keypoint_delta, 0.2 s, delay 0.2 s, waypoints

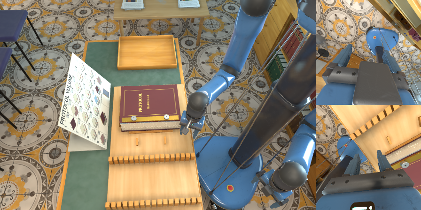R 144 960 493, -6 99 -9, -95 -3 32, 50. L 416 938 227, 0 100 0, -48 0 88, 94. Base. Camera 1105, 1 83 56, 100 -1 0

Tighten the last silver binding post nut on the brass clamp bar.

R523505480500499497496498485 L500500499 B500500500
